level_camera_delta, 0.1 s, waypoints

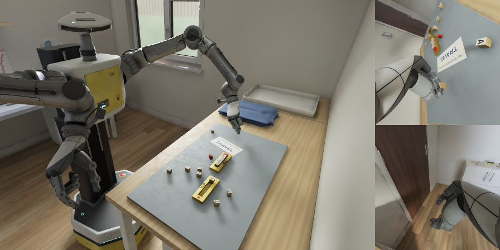R -242 400 347, 45 85 -28, -53 0 -85, 26, tips 14 21 134, 17 80 135, 7 47 80, -11 44 71. L 289 559 939, 48 86 -19, 35 0 94, 5, tips 16 -34 134, 17 -63 136, 7 -48 71, -11 -45 62. Base. Camera 622, 1 50 87, 100 -2 0

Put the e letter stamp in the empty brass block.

R500500500500500500501t500500500i500500500m500500499r500500500 L474474451498479500495t501490496i502510496m500499496r500499498 B500499500
